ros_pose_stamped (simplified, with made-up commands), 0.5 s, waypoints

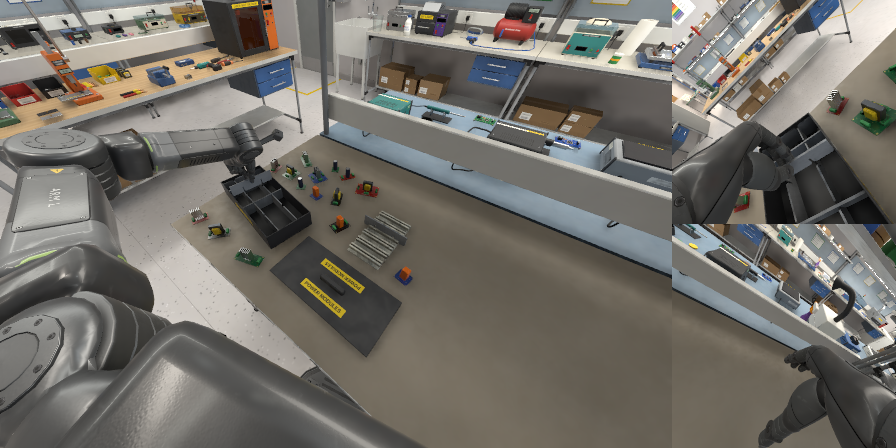R 381 -417 1175, 0 0 -100, 88 -48 0, 96, tips 15 -12 123, 21 106 124, 4 106 125, -13 107 122, -28 104 102. L 512 544 942, 2 6 -100, -43 -90 -6, 0, tips 15 -41 125, 24 -53 125, 7 -54 125, -10 -43 56, -22 -41 51. Base. Head 23 49. Camera 69 31 1422, 59 26 -76, 40 -92 -1
right_pose: {position: {x: 0.3807, y: -0.4167, z: 1.1753}, orientation: {x: -0.859, y: -0.512, z: -0.002, w: 0.000}}
right_gripper: {position: 0.0960}
right_thumb: {thumb_x: 0.0150, thumb_y: -0.0120, thumb_z: 0.1231}
right_index: {index_x: 0.0211, index_y: 0.1057, index_z: 0.1242}
right_middle: {middle_x: 0.0040, middle_y: 0.1063, middle_z: 0.1253}
right_ring: {ring_x: -0.0125, ring_y: 0.1067, ring_z: 0.1216}
right_little: {little_x: -0.0281, little_y: 0.1044, little_z: 0.1022}
left_pose: {position: {x: 0.5122, y: 0.5436, z: 0.9420}, orientation: {x: -0.975, y: 0.221, z: -0.003, w: 0.030}}
left_gripper: {position: 0.0000}
left_thumb: {thumb_x: 0.0149, thumb_y: -0.0409, thumb_z: 0.1246}
left_index: {index_x: 0.0237, index_y: -0.0534, index_z: 0.1255}
left_middle: {middle_x: 0.0072, middle_y: -0.0539, middle_z: 0.1254}
left_ring: {ring_x: -0.0100, ring_y: -0.0430, ring_z: 0.0558}
left_little: {little_x: -0.0217, little_y: -0.0415, little_z: 0.0511}
base: {forward: 0.0000, left: 0.0000, turn_left: 0.000}
head: {pan: 0.410, tilt: 0.855}

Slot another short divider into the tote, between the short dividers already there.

right_pose: {position: {x: 0.3808, y: -0.4175, z: 1.1750}, orientation: {x: -0.859, y: -0.512, z: -0.003, w: -0.001}}
left_pose: {position: {x: 0.5114, y: 0.5454, z: 0.9280}, orientation: {x: -0.975, y: 0.221, z: -0.003, w: 0.030}}
left_gripper: {position: 0.0003}
left_thumb: {thumb_x: 0.0175, thumb_y: -0.0582, thumb_z: 0.1181}
left_index: {index_x: 0.0212, index_y: -0.0429, index_z: 0.1209}
left_middle: {middle_x: 0.0056, middle_y: -0.0470, middle_z: 0.1213}
left_ring: {ring_x: -0.0102, ring_y: -0.0428, ring_z: 0.0557}
left_little: {little_x: -0.0211, little_y: -0.0406, little_z: 0.0519}
base: {forward: 0.0004, left: -0.0006, turn_left: 0.001}
